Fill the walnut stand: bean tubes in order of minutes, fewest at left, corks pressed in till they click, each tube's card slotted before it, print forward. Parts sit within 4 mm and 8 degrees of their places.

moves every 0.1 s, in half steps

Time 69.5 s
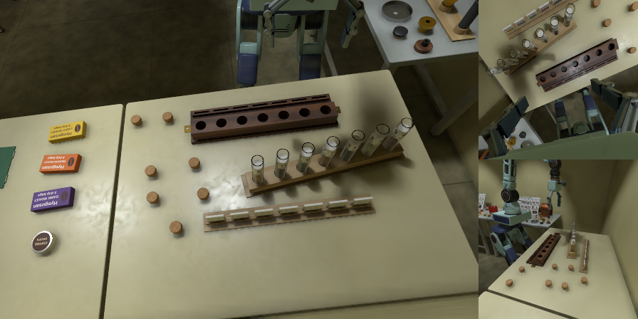C564 R529607369499600500400500509138e528503451

hold
B501498502
B503492508
B505484515
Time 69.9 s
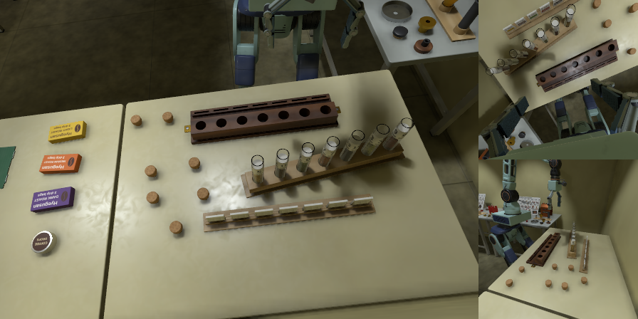C564 R529607369499600500400499507138e527503450

B507477522
B509473526
B511469530
B511468531
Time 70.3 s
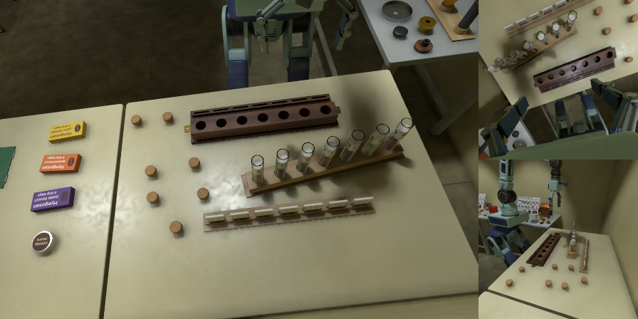C564 R525607366499600500400499499138e517503447

B511468531
B509472527
B508477523
B506483517
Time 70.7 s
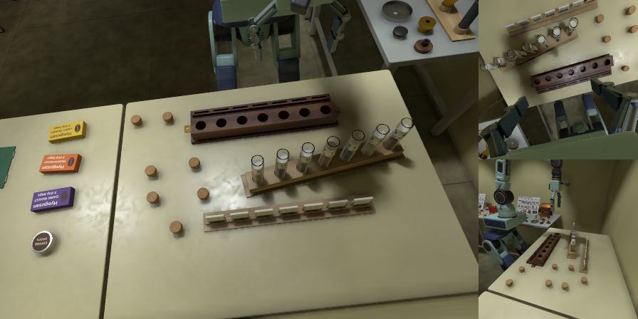C564 R522607363500600500400500492138e507503443

B503491509
hold
hold
hold
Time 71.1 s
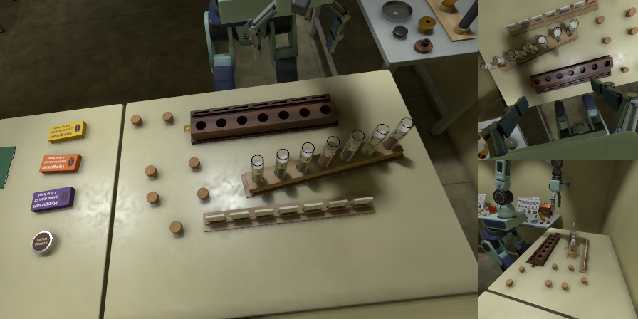C564 R522607362500600500400500490138e505503442

hold
hold
hold
R504508489500500500460
R506518473500498500460
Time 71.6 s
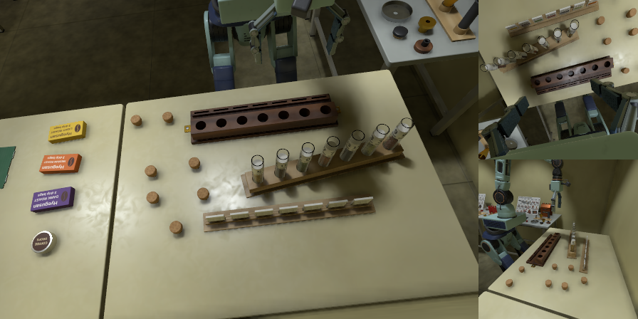C564 R522608361500600500401500490134e506503441

R513536450500496500460
R517548430500492500460
R520558416500490500460
R521560412500490500460
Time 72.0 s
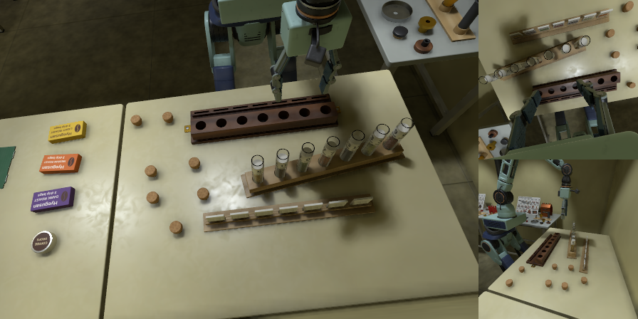C564 R526619345499600501401500484080e509509425

R523562411498490499460
R522562415498490499473
R516560434498492499500
R510552455496494499500
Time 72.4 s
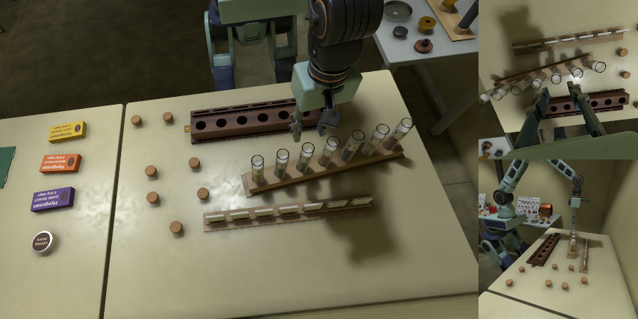C564 R530632329499600501403500478046e514520406

R505536476
R503522490
hold
hold
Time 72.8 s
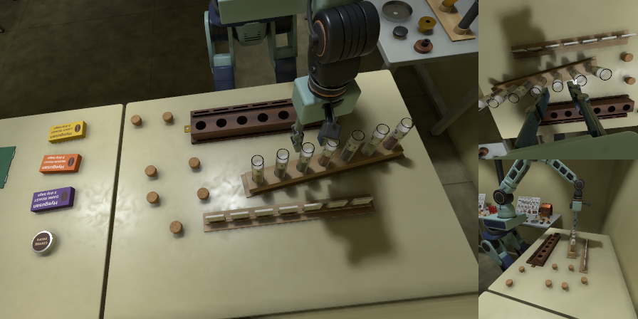C564 R530636327500600500403500477046e514523403

R499500502500500500500
hold
hold
hold
R502512501
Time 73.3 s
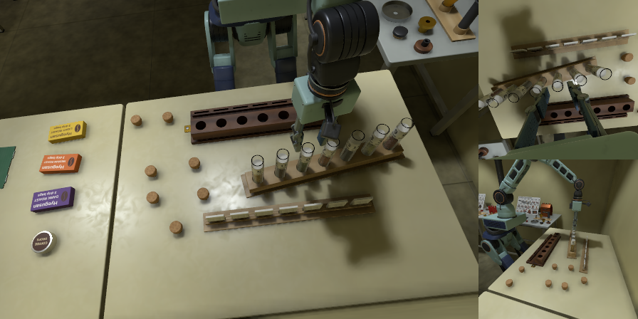C564 R530637327500600500403500477046e514523403

R501526503
R501540503
R500544500
R500536500
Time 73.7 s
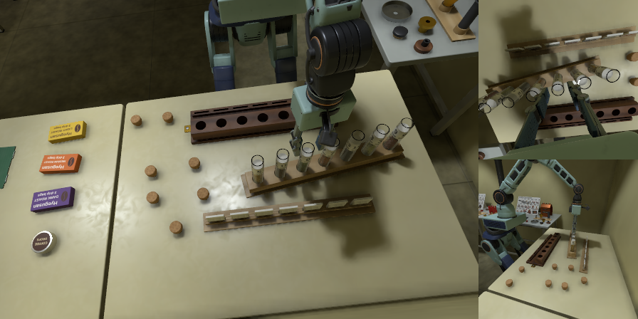C564 R531643328500600500403500477046e515526400

R500522500
R500510500
hold
hold
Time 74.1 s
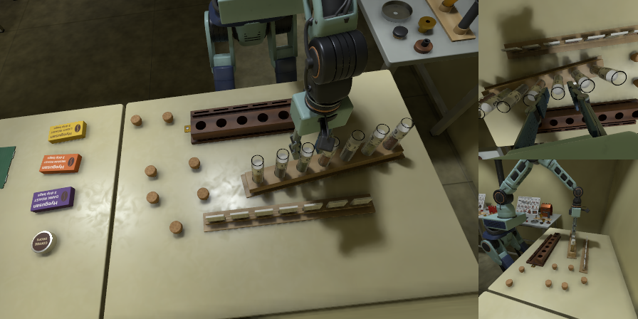C564 R531647328500600500403500477046e515527399

R500500500500498500460
R500500500500498500460
R500500500500500500460
R500500500500500500461
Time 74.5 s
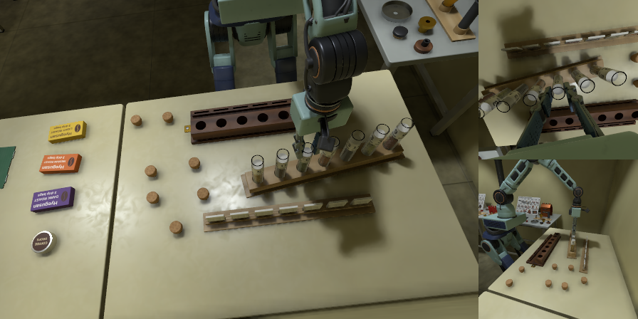C564 R531647328500600500403500476029e515527399

hold
hold
hold
hold
R500484500
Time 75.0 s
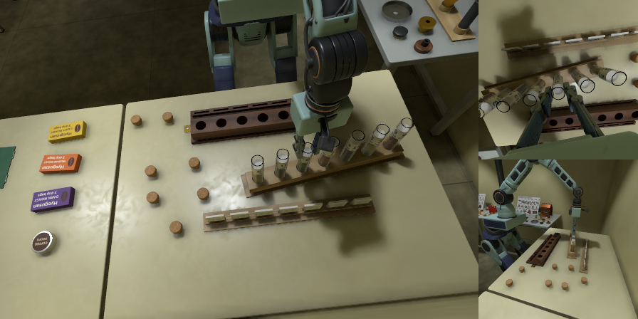C564 R531647328500600500403500476029e515527399

R500466500
R502442501500502500500
R504428508
R515438534500504500500
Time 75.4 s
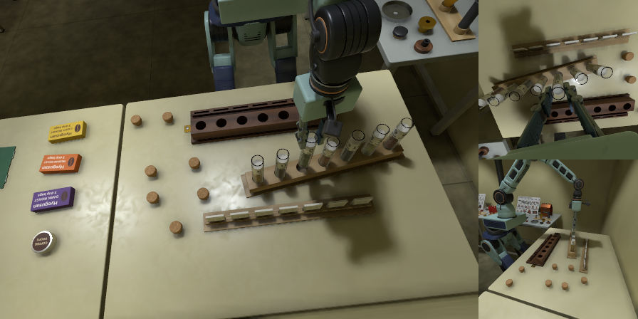C564 R531634329500600500403500477029e514523404

R529460563500506500500
R539480583500508500500
R544490593502508501500
R546494600502508501500
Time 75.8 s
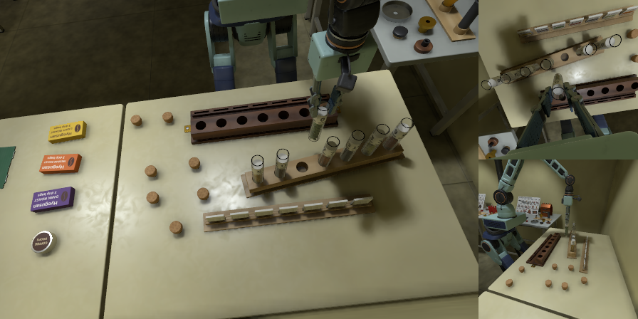C564 R540630348500600499401500483029e516514417

R545494600503508499500
R543494597503508499500
R540500586502508501500
R532512564502506501500
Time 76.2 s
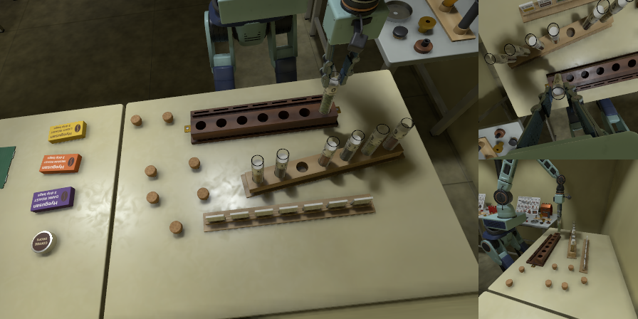C564 R549630368500600499401500489029e516508430

R520522544
R511520520
R504512508
hold
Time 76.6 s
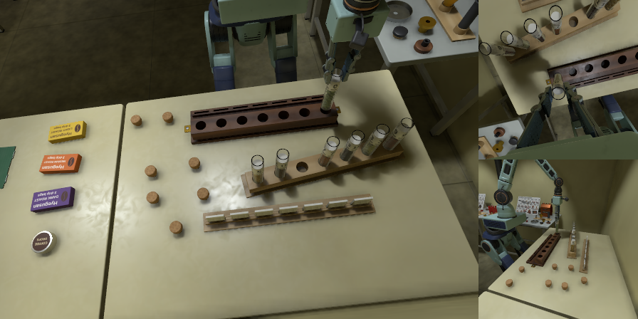C564 R551633372500600500401500489029e517507431

hold
hold
R502512501
R506524502500502500500
R506532502
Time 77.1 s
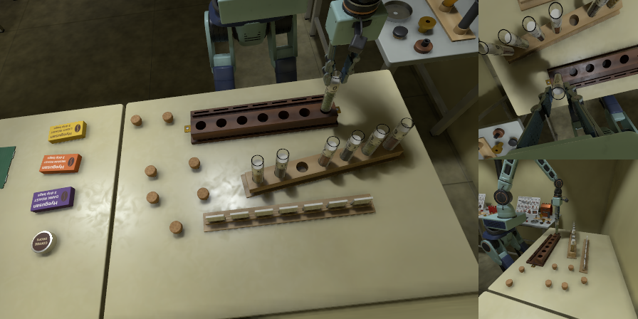C564 R552636372500600500401500490029e518508430

R503534499
R500538500
R500534500
R499526502
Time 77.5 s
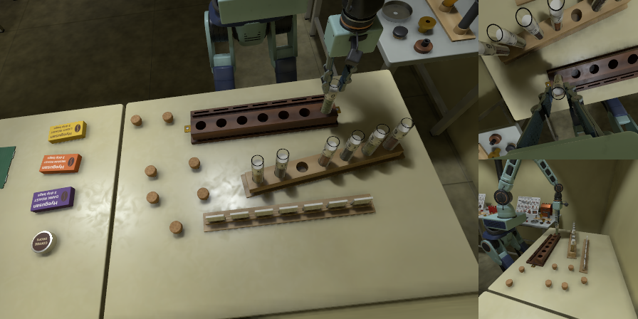C564 R552643372500600500400500490029e521511425

R499518502500500500517
R500510500
hold
hold
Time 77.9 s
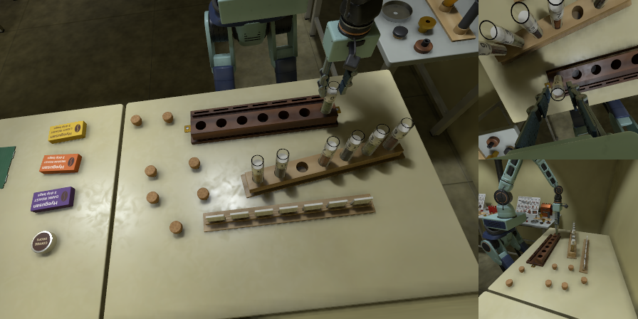C564 R552647372500600500400500490046e522512424

hold
hold
hold
R500486500
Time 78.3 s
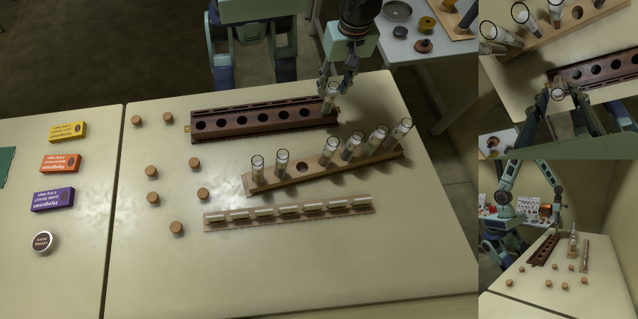C564 R552646372500600500400500490046e522512424

R501470498
R507452490500498500500
R517444478500496500500
R536454451500494500500
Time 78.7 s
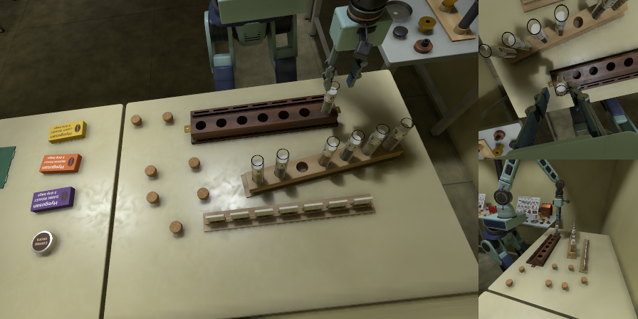C564 R555636368500600500401500488046e520509427

R552474426500492500500
R561488412500490500500
R563494413500490500500
R561496416500490500500
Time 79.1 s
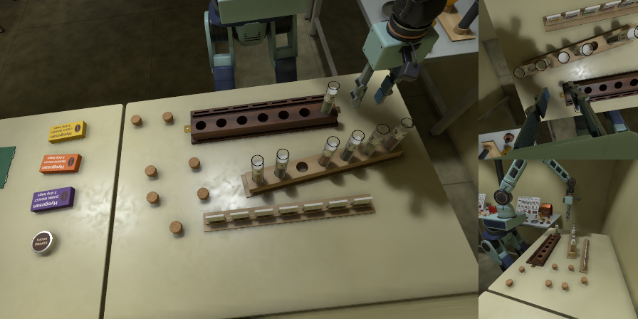C564 R566633352500600500402500482046e527517416

R555504423498490499500
R541514442498492499500
R526524462
R512520481
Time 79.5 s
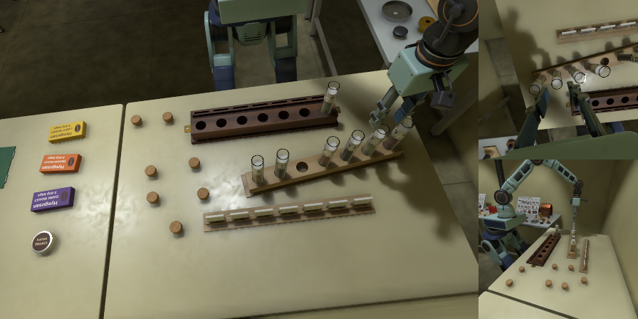C564 R576636339499600501403499477046e533527406

R504510493
R500504500
hold
hold
hold
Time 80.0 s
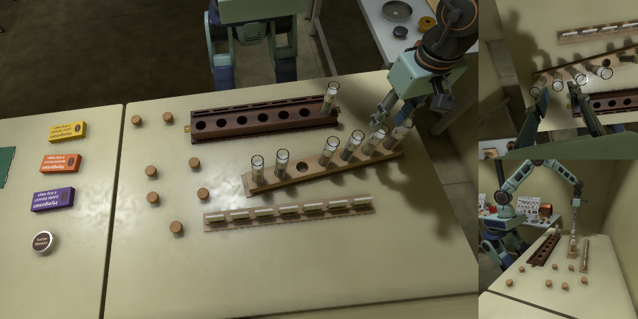C564 R576637338500600500403500477046e533528405

R500512500
R501524498
R501538498
R500542500
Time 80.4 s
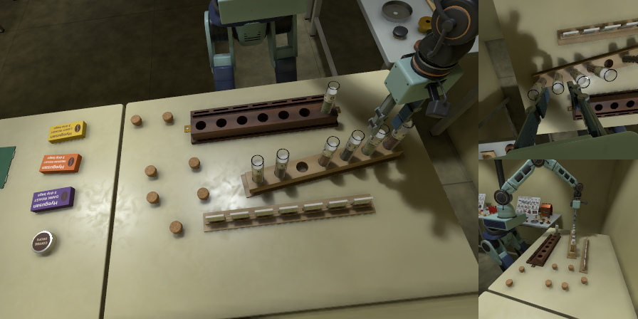C564 R576642338500600500403500477046e534530404

R500534500
R500520500
R500508500
hold
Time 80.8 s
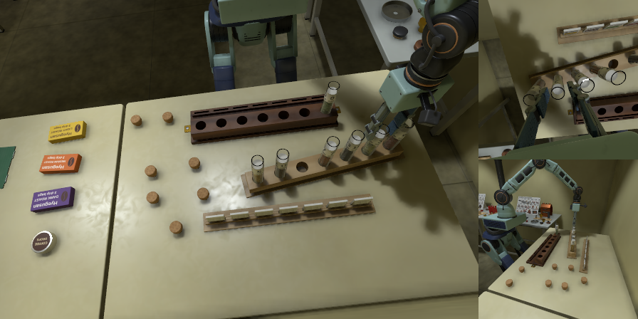C564 R576647338500600500403500477046e535532402

hold
R500500500500500500460
R500500500500500500460
R500500500500500500460
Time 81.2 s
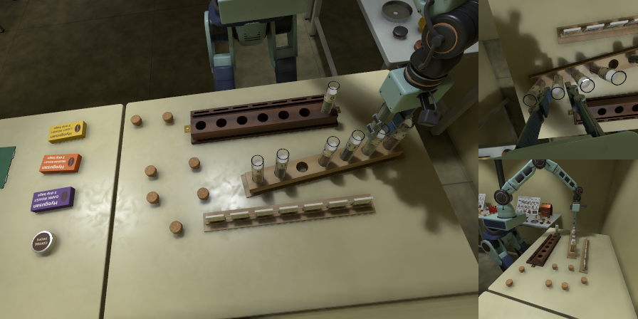C564 R576647338500600500403500477036e535532402

R500500500500500500464
hold
hold
hold
hold
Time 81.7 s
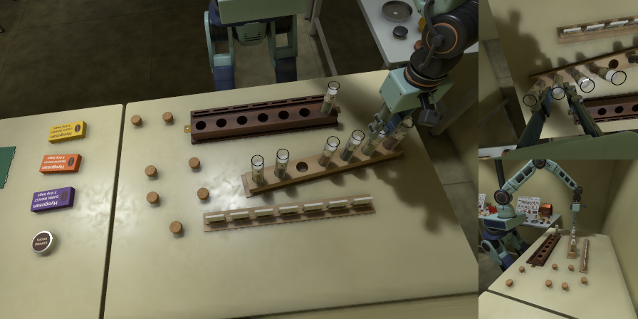C564 R576647338500600500403500477029e535532402

R500486500
R500468500
R500442500
R494428505500502500500
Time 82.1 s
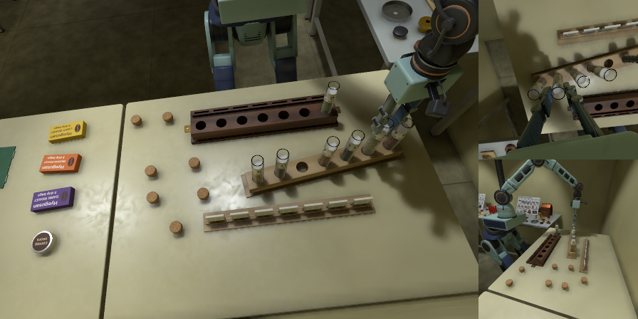C564 R576638338500600500403500477029e534529404

R470438522500504500500
R441462542500506500500
R422480555500508500500
R415490564502508501500
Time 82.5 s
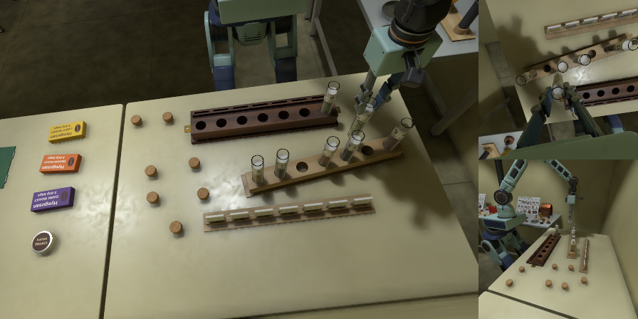C564 R563631348500600499402500482029e526518414

R412496567502508501500
R412496569502508501500
R417494571502508501500
R426498569504508501500
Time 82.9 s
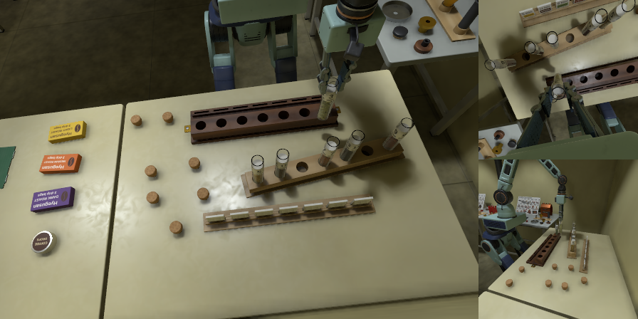C564 R546630361501600499401501487029e516508428

R443510556503506503500
R461522538501504503500
R479522521
R492514506
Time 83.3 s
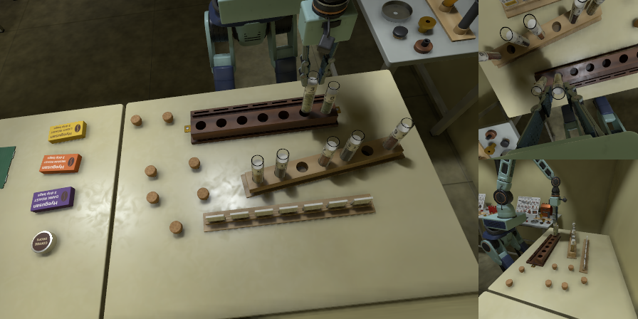C564 R537634371500600500400500491029e512506433

R500508500
hold
hold
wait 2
R498506499
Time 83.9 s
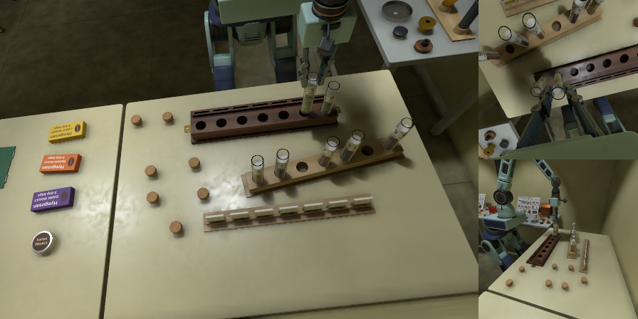C564 R537634370500600500400500490029e512506433

R498514499
R498524499
R500530500
R500536500
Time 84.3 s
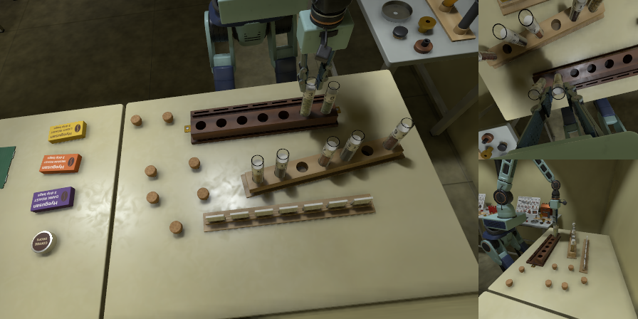C564 R537639370500600500400500490029e514507429

R500536500
R500528500
R500518500500500500517
R500508500
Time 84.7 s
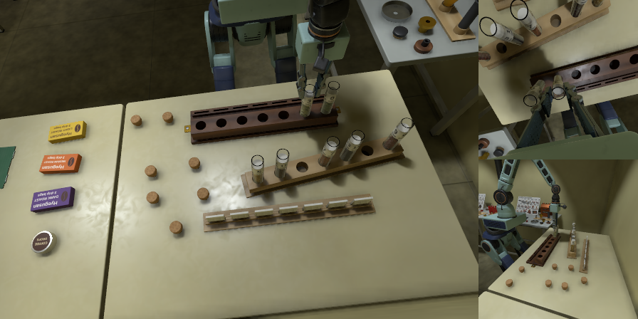C564 R537645370500600500400500490029e515509425

R500502500
hold
hold
hold
R500486500
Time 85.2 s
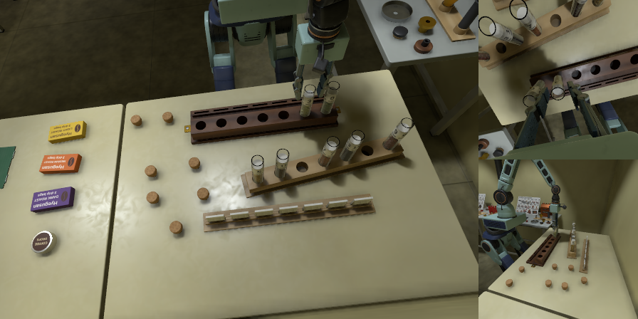C564 R537646370500600500400500490046e515510425

R498472499
R494454492
R487444481500498500500
R467456456500496500500
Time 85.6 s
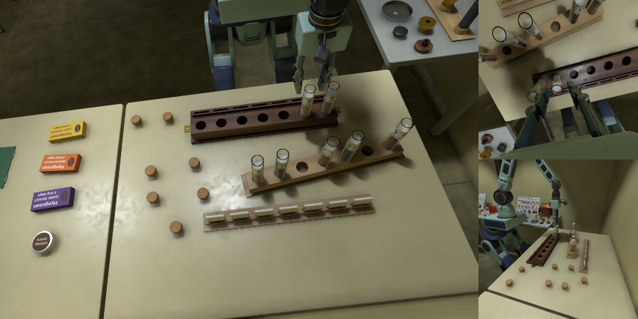C564 R535637368500600500401500490046e513507430

R450476430500494500500
R442492417502494501500
R439496414500494500500
R439498414500492500500
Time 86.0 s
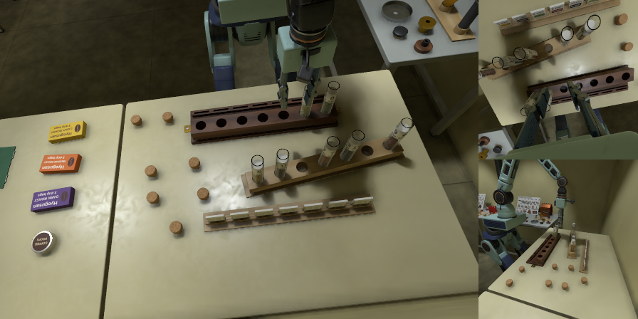C564 R525633354500600500401500486046e510510421

R439498414500492500500
R437498412498494499500
R440498417497494501500
R443500420497494501500
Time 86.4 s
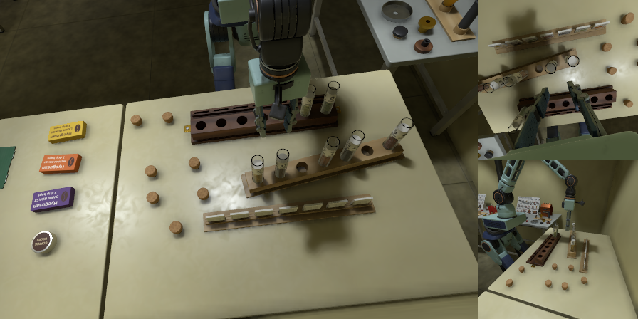C564 R510633333500600501402500480046e506518409

R449506428498494499500
R460516446
R477524466497498501500
R493520483
